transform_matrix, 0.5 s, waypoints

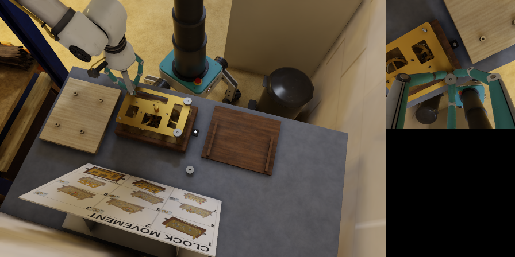R 145 -469 85, 1 0 -100, -82 57 0, 18, tips 0 -15 199, 15 5 199, -12 10 199. Base. Camera 573 -717 872, -23 30 -93, 79 61 0
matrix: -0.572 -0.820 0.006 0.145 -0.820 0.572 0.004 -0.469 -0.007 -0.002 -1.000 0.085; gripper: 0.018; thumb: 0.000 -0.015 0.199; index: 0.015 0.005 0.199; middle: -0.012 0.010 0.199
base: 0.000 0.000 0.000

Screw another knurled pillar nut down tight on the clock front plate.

matrix: -0.594 -0.804 0.005 0.145 -0.804 0.594 0.005 -0.469 -0.007 -0.001 -1.000 0.086; thumb: 0.000 0.008 0.189; index: -0.019 -0.005 0.184; middle: 0.014 -0.015 0.184
